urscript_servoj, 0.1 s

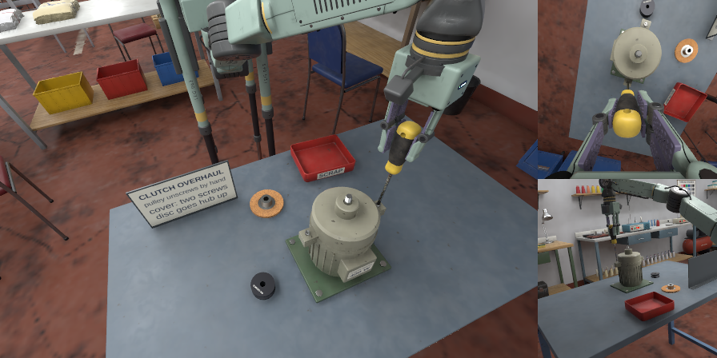R joints 11 120 -92 49 -65 107 111, 818 171 327, 0 0 -100, -94 -34 0, 31. Torso joints 617. Base. Camera 1074 -124 628, -66 16 -74, 32 95 -8
servoj([0.1988, 2.0894, -1.6138, 0.8612, -1.1423, 1.8683, 1.9421])
rq_move(189)
set_torso([0.617])
set_base([0.000, 0.000, 0.0000])

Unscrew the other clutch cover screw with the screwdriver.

servoj([0.1971, 2.0852, -1.6163, 0.8607, -1.1431, 1.8681, 1.9380])
rq_move(209)
